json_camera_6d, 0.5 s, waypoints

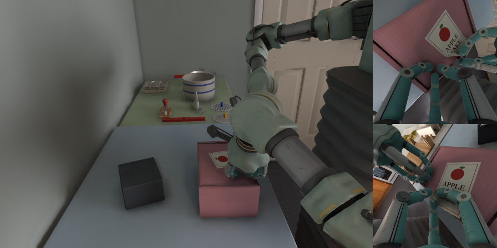R 170 75 701, -31 83 -46, -6 47 88, 12, tips 0 -15 145, 11 6 145, -14 4 145. L 144 117 638, 9 55 83, 6 -83 55, 12, tips 0 14 146, 13 -6 147, -12 -6 147. Base. Camera 509, -5 -90 -44
{"right": {"position": [0.170, 0.075, 0.701], "rotation": [-0.947, -0.305, 0.099, -0.059, 0.469, 0.881], "gripper": 0.012, "thumb": [0.000, -0.015, 0.145], "index": [0.011, 0.006, 0.145], "middle": [-0.014, 0.004, 0.145]}, "left": {"position": [0.144, 0.117, 0.638], "rotation": [-0.995, -0.002, 0.104, 0.059, -0.835, 0.547], "gripper": 0.012, "thumb": [0.000, 0.014, 0.146], "index": [0.013, -0.006, 0.147], "middle": [-0.012, -0.006, 0.147]}, "base": [0.000, 0.000, 0.000]}

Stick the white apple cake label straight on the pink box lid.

{"right": {"position": [0.169, 0.074, 0.704], "rotation": [-0.948, -0.303, 0.097, -0.058, 0.465, 0.884], "gripper": 0.000, "thumb": [0.000, -0.015, 0.145], "index": [0.010, 0.007, 0.144], "middle": [-0.005, 0.007, 0.141]}, "left": {"position": [0.143, 0.120, 0.638], "rotation": [-0.995, 0.005, 0.104, 0.054, -0.832, 0.552], "gripper": 0.019, "thumb": [0.000, 0.014, 0.147], "index": [0.016, -0.018, 0.150], "middle": [-0.013, -0.008, 0.147]}, "base": [0.000, 0.000, 0.000]}
